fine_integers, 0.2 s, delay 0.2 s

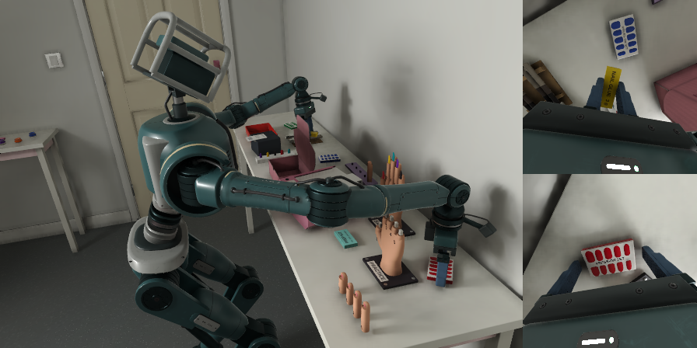R 598 -389 18, 1 0 -100, -59 -81 0, 109. L 537 453 109, 12 -14 -98, -62 -78 4, 23. Base. Camera 62 -1065 662, 15 90 -42, 98 -20 -9
59780,-38910,1799,-29859,9697,-95,10899,53715,45260,10926,28650,-9996,2427,2306,0,0,0

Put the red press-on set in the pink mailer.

59814,-38959,1128,-29859,9692,-125,10899,53714,45253,10932,28650,-9999,2429,1999,-14,-9,1
